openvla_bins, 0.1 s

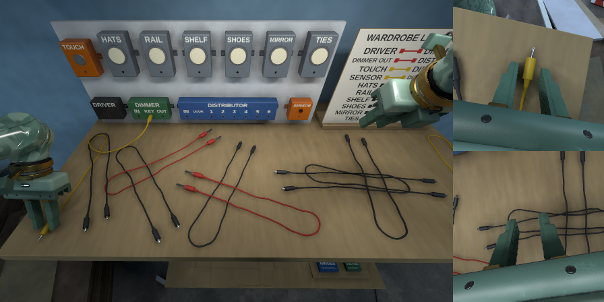R 313 -63 433, -1 24 97, 100 1 1, 26. L -418 167 473, -2 96 27, -100 -3 2, 26. Base. Head 0 45. Camera 469, 0 -71 -71

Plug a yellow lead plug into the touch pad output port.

128 128 128 128 128 128 61 128 128 128 128 128 128 1 128 128 128 128 128
